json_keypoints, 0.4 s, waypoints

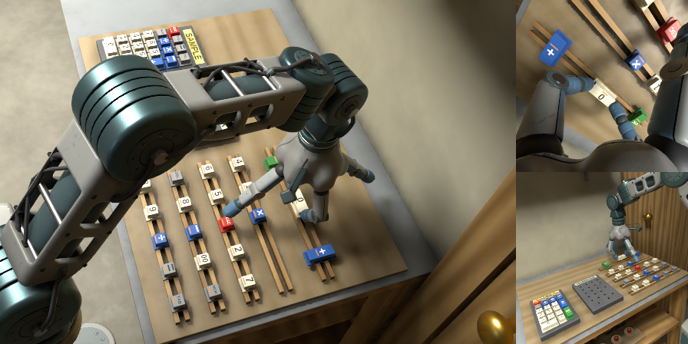R 611 170 52, 0 0 -100, -23 97 0, 41, tips 0 -30 157, 122 0 140, 0 29 157, -122 0 140. Camera 406 -336 865, 14 56 -82, 99 -10 10
{"arm": {"points": [611.0, 170.3, 171.9, 618.2, 140.9, 51.9, 604.1, 199.8, 51.9], "thumb": [0.0, -30.3, 157.2], "index": [122.3, 0.0, 139.8], "middle": [0.0, 29.3, 157.3], "ring": [-122.3, 0.0, 139.8]}}

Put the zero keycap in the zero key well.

{"arm": {"points": [555.9, 210.3, 200.9, 561.4, 188.1, 80.9, 550.8, 232.5, 80.9], "thumb": [0.0, -26.2, 156.2], "index": [112.9, 0.0, 147.5], "middle": [0.0, 22.8, 155.5], "ring": [-112.9, 0.0, 147.5]}}
